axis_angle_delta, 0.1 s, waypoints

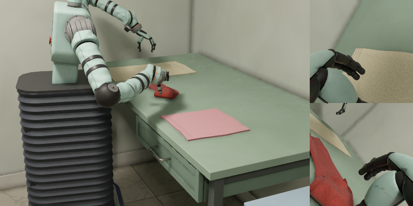R 418 -113 870, 28 44 -85, 46 72 52, 66, tips 13 0 105, 18 78 105, 4 79 105. L 430 361 933, 0 0 -100, -96 29 0, 54, tips 13 -6 104, 18 -73 105, 3 -73 105. Base. Camera -10 -1937 1445, 20 92 -33, 98 -21 0

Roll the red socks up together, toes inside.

right position: 0.7 0.4 0.0; rotation: -0.01 0.03 1.00 1.6; gripper: 6.4; thumb: 0.0 0.0 0.0; index: 0.0 0.0 0.0; middle: 0.0 -0.2 0.0
left position: 0.0 0.0 0.0; thumb: 0.0 0.1 0.0; index: 0.0 -0.1 0.0; middle: 0.0 0.0 0.0
base: 0.0 -0.1 0.0
